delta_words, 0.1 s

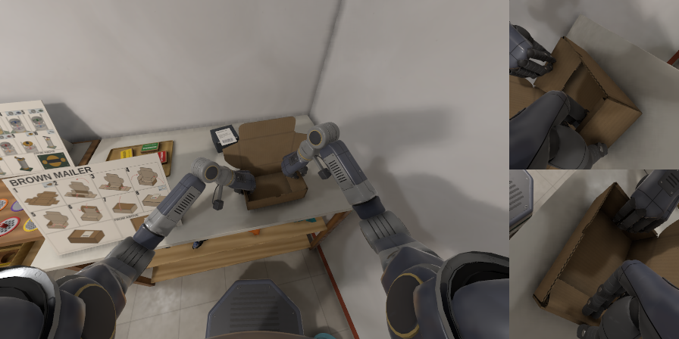R 166 544 415, 35 90 25, -92 38 -6, 12, tips 15 19 125, 20 43 123, 4 47 125, -12 47 121, -27 49 109. L -36 594 371, -2 97 24, -99 1 -12, 3, tips 16 -34 124, 22 -52 126, 5 -52 125, -12 -50 121, -27 -50 108. Base. Camera 622, 0 77 64, 100 0 0

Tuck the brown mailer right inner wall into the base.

R right 3 down 8 ccw 1 tipright 1 close 2t500509500i500507502m500504500r500504500l499503500 L down 1 tipaway 0 close 3t501458477i496525486m500506497r501505498l501500500 B500500500
